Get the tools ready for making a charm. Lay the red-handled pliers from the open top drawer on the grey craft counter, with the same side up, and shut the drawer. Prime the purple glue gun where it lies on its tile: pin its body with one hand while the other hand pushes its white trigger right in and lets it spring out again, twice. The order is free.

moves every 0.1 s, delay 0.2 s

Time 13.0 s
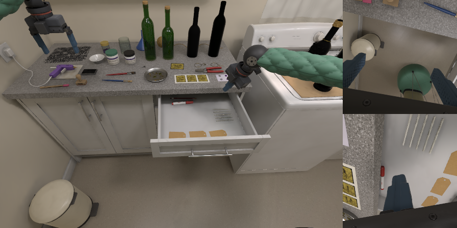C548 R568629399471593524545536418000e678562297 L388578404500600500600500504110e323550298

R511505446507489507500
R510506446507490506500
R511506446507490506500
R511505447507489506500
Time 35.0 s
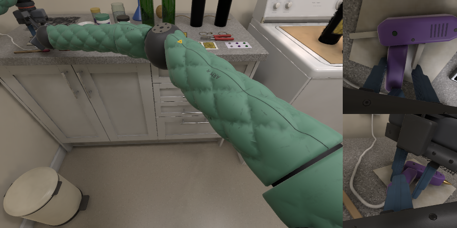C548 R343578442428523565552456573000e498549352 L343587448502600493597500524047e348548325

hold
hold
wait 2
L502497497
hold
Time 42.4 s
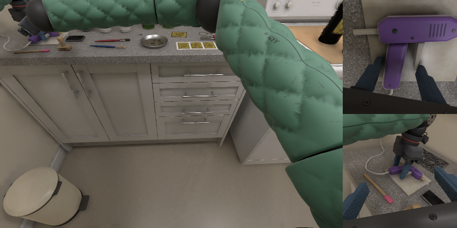C548 R366553417428524565552456573110e531527362 L334583451499600493598500480056e352543329

L503457492500500500540
L503457488500500501540e510482507
L502465489500500500537
L501474491500500500500
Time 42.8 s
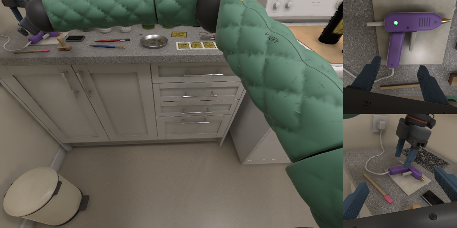C548 R366553417428524565552456573110e531527362 L334565448499600493598500480094e351536328

L501487495
hold
hold
hold
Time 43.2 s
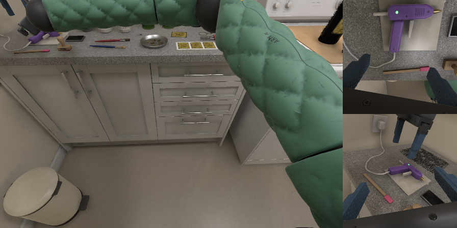C548 R366553417428524565552456573110e531527362 L334558447499600493598500480110e351533327

hold
hold
hold
L502498498
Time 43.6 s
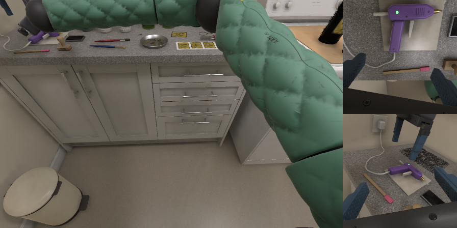C548 R366553417428524565552456573110e531527362 L334558447499600493598500480110e351533327

hold
hold
hold
hold
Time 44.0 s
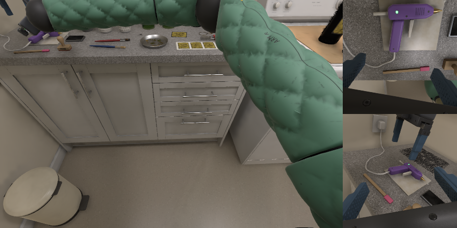C548 R366553417428524565552456573110e531527362 L334559446499600493598500480110e351533327

hold
hold
hold
hold
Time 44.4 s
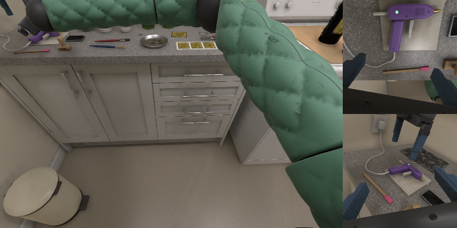C548 R366553417428524565552456573110e531527362 L334559446499600493598500480110e351533327

done
